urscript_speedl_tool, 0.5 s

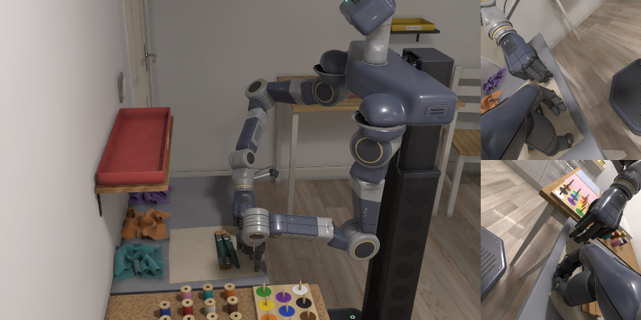R 33 929 1346, 0 100 0, 9 0 -100, 0, tips 17 47 119, 23 57 123, 6 57 122, -9 40 59, -21 40 53. L 48 921 1188, 0 100 0, 9 0 -100, 40, tips 15 -19 124, 24 -74 126, 6 -75 125, -10 -40 66, -21 -39 60. Base. Camera 942, 0 44 90, 100 0 0

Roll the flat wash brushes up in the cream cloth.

speedl(in_tool([0.000, 0.003, 0.001, 0.00, 0.00, 0.00]), a=5) # right
rq_move(255) # right
set_thumb([0.000, 0.004, -0.001]) # right
set_index([-0.001, -0.007, 0.000]) # right
set_middle([0.000, -0.006, 0.000]) # right
set_ring([-0.002, 0.002, -0.002]) # right
set_little([-0.001, 0.002, -0.002]) # right
speedl(in_tool([-0.001, -0.006, 0.001, 0.00, 0.00, 0.00]), a=5) # left
rq_move(111) # left
set_thumb([0.000, 0.014, 0.000]) # left
set_index([0.000, -0.015, 0.000]) # left
set_middle([0.000, -0.013, 0.000]) # left
set_ring([0.000, 0.000, 0.000]) # left
set_little([0.000, 0.000, 0.000]) # left
set_base([0.000, 0.000, 0.000])
